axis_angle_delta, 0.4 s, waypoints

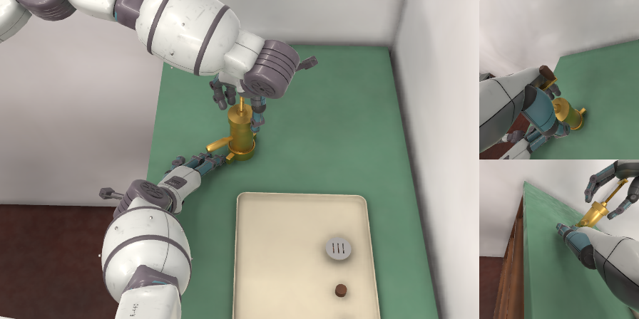R 710 -5 762, 15 12 -98, 81 56 19, 35, tips 73 128 92, 37 177 120, 6 190 125. L 875 70 925, 0 0 -100, 25 -97 0, 74, tips 21 -11 153, 30 -105 155, 6 -105 154. Base. Camera 489 -814 1937, 25 58 -77, 92 -39 1

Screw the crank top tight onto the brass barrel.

right position: -0.2 0.0 -0.3; rotation: -0.44 0.90 0.06 1.4; gripper: 3.2; thumb: 0.0 0.0 0.0; index: 0.0 0.0 0.0; middle: 0.0 -0.7 0.8
left position: 0.1 -0.1 0.0; gripper: 7.1; thumb: 0.0 -0.3 0.0; index: 0.0 0.2 0.0; middle: 0.0 0.2 0.0
base: 0.0 0.0 0.0
